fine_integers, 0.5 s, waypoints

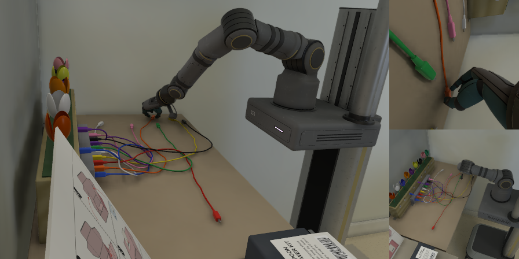R 444 -321 14, -28 -61 -74, 91 -42 0, 9, tips 13 23 104, 13 55 105, 5 36 62. Base. Camera 740 908 413, -34 -88 -33, -94 33 10
44443,-32092,1445,22089,14081,-8482,939,1251,2349,10404,1257,5466,10506,486,3628,6196,0,0,0

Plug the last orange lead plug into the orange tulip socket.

44461,-32108,1131,22090,14089,-8476,356,1236,2748,10403,1257,5066,10506,473,3636,6216,-4,4,0
